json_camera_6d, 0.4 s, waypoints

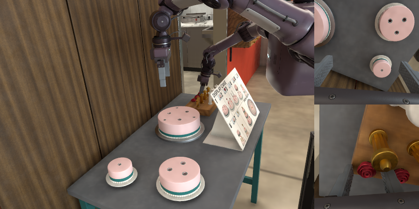R 294 -81 1686, -16 89 44, -16 41 -90, 44. L 30 -100 951, 10 91 40, -16 41 -90, 110. Base. Camera 696, -10 -91 -40
{"right": {"position": [0.294, -0.081, 1.686], "rotation": [0.974, 0.215, -0.073, -0.159, 0.413, -0.897], "gripper": 0.044}, "left": {"position": [0.030, -0.100, 0.951], "rotation": [0.983, -0.024, -0.182, -0.156, 0.414, -0.897], "gripper": 0.110}, "base": [0.000, 0.000, 0.000]}

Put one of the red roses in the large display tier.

{"right": {"position": [0.294, -0.080, 1.686], "rotation": [0.974, 0.215, -0.073, -0.159, 0.413, -0.897], "gripper": 0.015}, "left": {"position": [0.031, -0.100, 0.951], "rotation": [0.983, -0.024, -0.183, -0.156, 0.413, -0.897], "gripper": 0.110}, "base": [0.000, 0.000, 0.000]}
